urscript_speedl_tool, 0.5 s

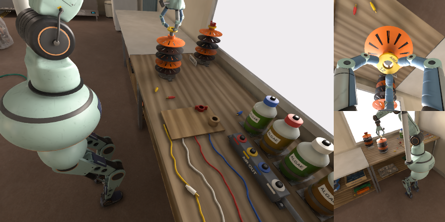R 55 250 913, 1 100 0, -27 0 96, 45, tips 0 -33 136, 25 14 133, -25 14 133. Base. Camera 1324, 7 67 74, 99 -10 0

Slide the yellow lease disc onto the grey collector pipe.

speedl(in_tool([0.001, 0.002, 0.051, 0.00, 0.00, 0.00]), a=5)
rq_move(186)
set_thumb([0.000, -0.008, 0.003])
set_index([0.007, 0.003, 0.003])
set_middle([-0.001, 0.001, -0.001])
set_base([0.000, 0.000, 0.000])
